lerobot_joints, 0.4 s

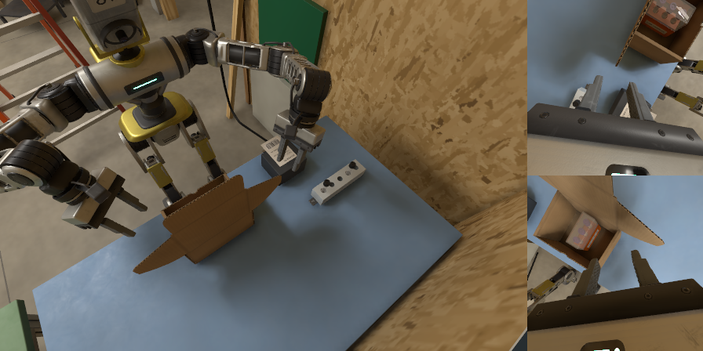R joints 106 51 -78 98 -82 87 5, 499 -192 1122, 36 27 -89, 69 -72 6, 51. L joints 94 33 -64 65 -86 100 -41, 567 190 1095, 13 -33 -93, -97 -25 -4, 39. Torso joints 380. Base. Camera 829 -76 1656, -41 29 -86, 59 81 -1
{"right_j1.pos": 106.0, "right_j2.pos": 51.1, "right_j3.pos": -77.8, "right_j4.pos": 98.2, "right_j5.pos": -82.0, "right_j6.pos": 86.5, "right_j7.pos": 5.0, "right_grip.pos": 46, "left_j1.pos": 94.3, "left_j2.pos": 33.4, "left_j3.pos": -63.9, "left_j4.pos": 64.8, "left_j5.pos": -86.3, "left_j6.pos": 100.4, "left_j7.pos": -41.5, "left_grip.pos": 36, "t1.pos": 379.7, "forward.pos": 0.0, "left.pos": 0.0, "turn_left.pos": 0.0}

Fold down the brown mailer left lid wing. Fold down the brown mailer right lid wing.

{"right_j1.pos": 105.4, "right_j2.pos": 48.5, "right_j3.pos": -76.3, "right_j4.pos": 84.0, "right_j5.pos": -76.4, "right_j6.pos": 94.0, "right_j7.pos": -21.6, "right_grip.pos": 46, "left_j1.pos": 99.1, "left_j2.pos": 20.3, "left_j3.pos": -67.0, "left_j4.pos": 47.2, "left_j5.pos": -87.1, "left_j6.pos": 106.3, "left_j7.pos": -57.4, "left_grip.pos": 36, "t1.pos": 379.8, "forward.pos": 0.1, "left.pos": 0.0, "turn_left.pos": 0.0}
